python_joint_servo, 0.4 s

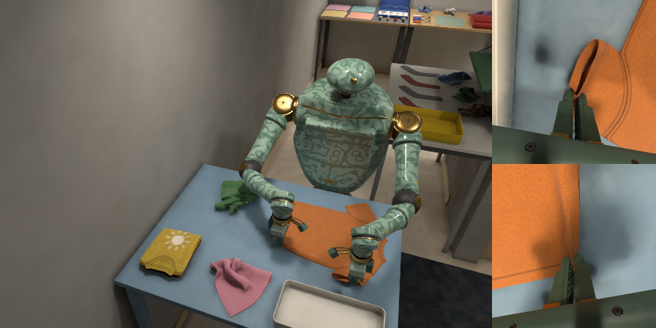R joints 62 17 -51 85 101 -138 11, 542 -117 19, -1 0 -100, 100 -1 -1, 4. L joints 69 11 -43 60 88 -129 -14, 623 162 25, 0 1 -100, -100 0 0, 5. Torso joints 257. Base. Camera 1434 99 1072, -75 -29 -60, -35 94 -2
right.servo_j([1.090, 0.296, -0.885, 1.482, 1.768, -2.400, 0.191])
right.gripper.move(0.004)
left.servo_j([1.211, 0.199, -0.747, 1.049, 1.545, -2.260, -0.242])
left.gripper.move(0.005)
torso.move(0.257)
base.move(0.000, 0.000, 0.000)

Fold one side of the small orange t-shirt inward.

right.servo_j([1.109, 0.310, -0.899, 1.504, 1.811, -2.418, 0.226])
right.gripper.move(0.006)
left.servo_j([1.226, 0.229, -0.748, 1.136, 1.664, -2.378, -0.119])
left.gripper.move(0.006)
